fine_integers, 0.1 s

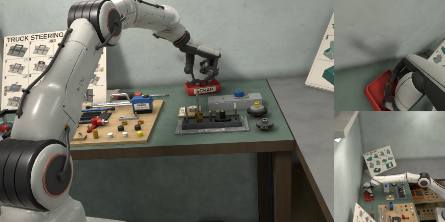R 871 -117 25, 2 -3 -100, 72 -69 3, 5, tips 24 47 155, 25 83 157, 9 64 89, -15 61 79, -31 60 72. Base. Camera -377 -433 400, 88 33 -34, 31 -94 -11
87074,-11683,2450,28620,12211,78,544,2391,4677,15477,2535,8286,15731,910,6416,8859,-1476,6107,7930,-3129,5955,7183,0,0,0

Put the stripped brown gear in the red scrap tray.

87093,-11715,1930,28618,12207,111,0,2542,5461,15126,2659,7502,15353,916,6336,8923,-1512,6156,7896,-3024,5880,7268,5,14,3
